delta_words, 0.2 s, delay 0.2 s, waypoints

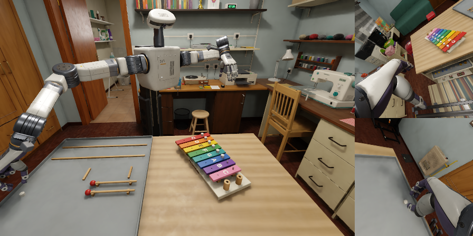R -581 463 404, 0 100 0, -76 0 -65, 23, tips 15 28 124, 24 66 125, 6 65 125, -10 40 66, -22 39 59. L 300 224 1013, 0 100 0, -26 0 96, 96, tips 15 12 123, 21 -106 124, 4 -106 125, -13 -107 122, -28 -104 102. Base. Camera 533, 0 45 89, 100 1 0

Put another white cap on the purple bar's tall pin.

R left 4 down 28 near 1 tipaway 0 close 1t500500500i500499500m500500500r500500500l500500500 L right 0 ccw 1 B500500500
